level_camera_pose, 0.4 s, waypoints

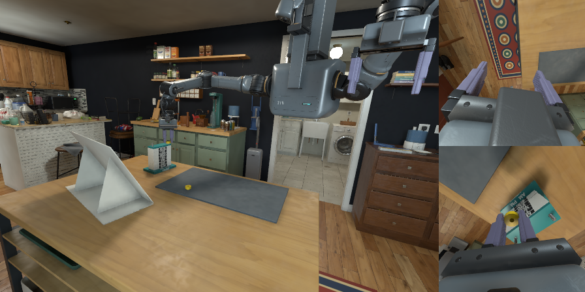R -283 244 1122, 0 100 0, -91 0 -42, 28. L 336 -38 432, 0 100 0, -73 0 69, 94. Base. Camera 432, 1 23 97, 100 -5 0
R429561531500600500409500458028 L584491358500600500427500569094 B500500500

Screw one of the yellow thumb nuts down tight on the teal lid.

R422551549500600500409500459016
